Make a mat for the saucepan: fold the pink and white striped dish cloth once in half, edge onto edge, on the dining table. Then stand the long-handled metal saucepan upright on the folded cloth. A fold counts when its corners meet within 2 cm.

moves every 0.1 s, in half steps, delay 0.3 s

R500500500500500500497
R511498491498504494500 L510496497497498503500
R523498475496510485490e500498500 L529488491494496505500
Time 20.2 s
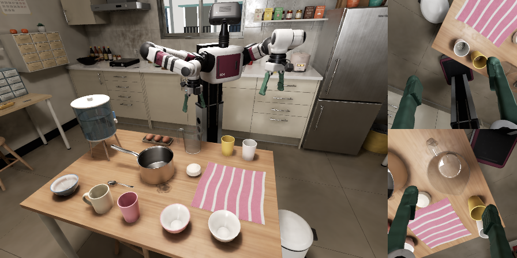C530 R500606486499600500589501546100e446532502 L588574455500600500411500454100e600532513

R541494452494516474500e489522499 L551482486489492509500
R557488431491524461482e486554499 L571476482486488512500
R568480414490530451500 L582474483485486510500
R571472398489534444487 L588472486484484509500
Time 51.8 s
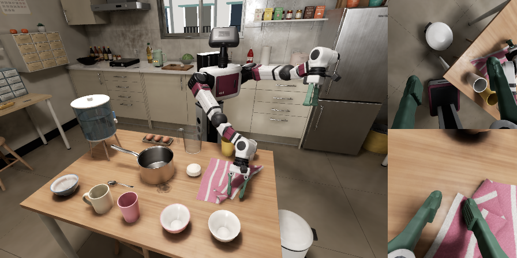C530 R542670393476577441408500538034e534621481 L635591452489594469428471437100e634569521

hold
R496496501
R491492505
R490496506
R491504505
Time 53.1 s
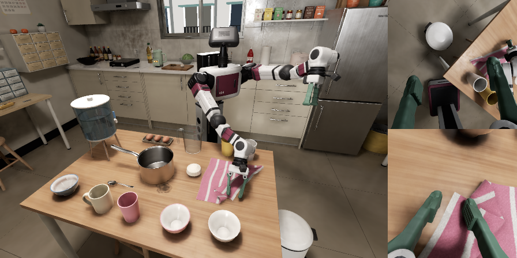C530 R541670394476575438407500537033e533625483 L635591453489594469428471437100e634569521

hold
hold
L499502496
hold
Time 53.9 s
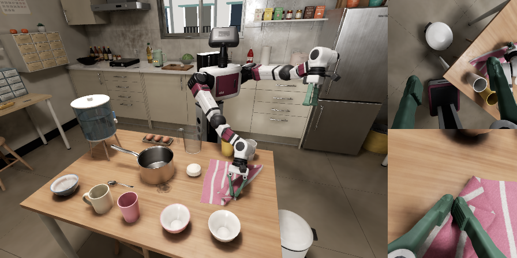C530 R541671394475575439407500537001e533625483 L634591452490594469428471437100e634569521

R514454491517510465500 L502500499
R519446489518506459500
R527444482513502453500
R533446477507498450500
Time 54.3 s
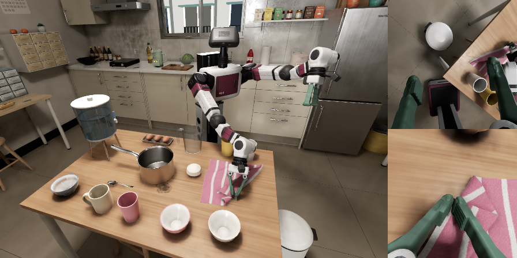C530 R542668393481580444409507541001e532623481 L635591452489594469428471437100e634569521

R538452473503494445500
R539460472500496445500
R535466473497498450500
R527472480495500460500
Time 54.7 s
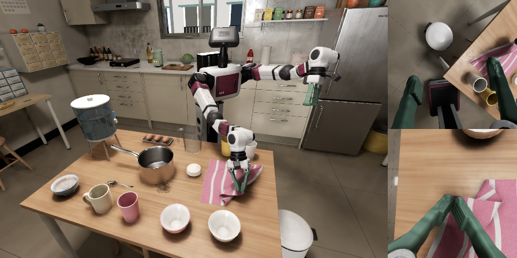C530 R548656389509587452417534545001e526615474 L635591452489594469428471437100e634569521

R515484490496500477500
R505494496
hold
hold
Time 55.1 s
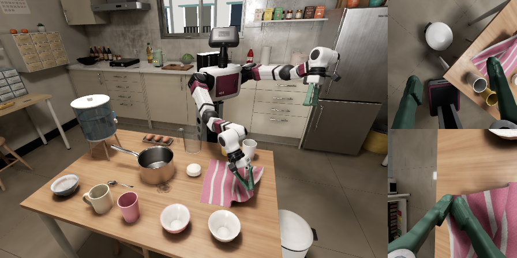C530 R555648384541577451434562542000e520612471 L635591452489594469428471437100e634569521

hold
hold
R504500523510492497500
R506498547522482492500
R507494564527474488500
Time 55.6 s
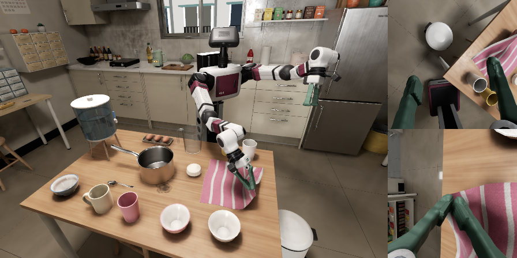C530 R556648383543575451436564542000e520612471 L635591452489594469428471437100e634569521

R508492577528468487500
R496492582529466488500
R481496579528468490500
R460500565523472493500
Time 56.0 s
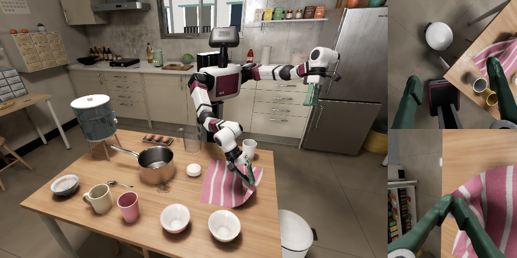C530 R557647392552578466434562543000e516613471 L635591452489594469428471437100e634569521

R442502549519478495500
R432504534515486496500
R427508528513490497500
R426508524512492498500
